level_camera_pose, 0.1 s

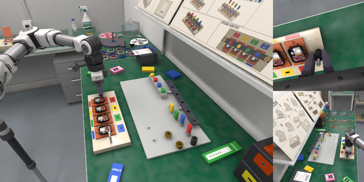R -181 462 630, 1 100 0, -28 0 96, 18. Base. Camera 506, -1 59 80, 100 2 0
R455616407501600500472500596018 B500500500

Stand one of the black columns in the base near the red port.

R455616407501600500472500596033
